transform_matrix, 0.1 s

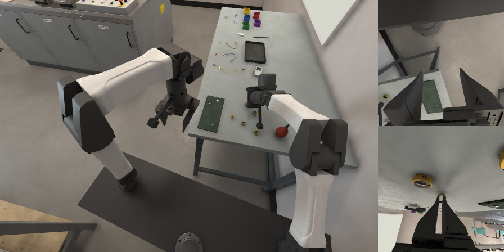R 625 -74 870, 65 26 -71, -40 92 -3, 7. L 278 186 1020, -4 -2 -100, 3 100 -2, 75. Camera 19 25 1493, 50 20 -84, 36 -93 0
right matrix: -0.646 -0.400 0.651 0.625 -0.304 0.916 0.261 -0.074 -0.700 -0.030 -0.713 0.870; gripper: 0.007
left matrix: -0.999 0.026 -0.036 0.278 0.027 0.999 -0.019 0.186 0.036 -0.020 -0.999 1.020; gripper: 0.075

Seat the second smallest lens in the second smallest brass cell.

right matrix: -0.646 -0.399 0.650 0.629 -0.304 0.916 0.260 -0.073 -0.700 -0.030 -0.714 0.870
left matrix: -0.999 0.027 -0.036 0.278 0.028 0.999 -0.019 0.186 0.035 -0.020 -0.999 1.020
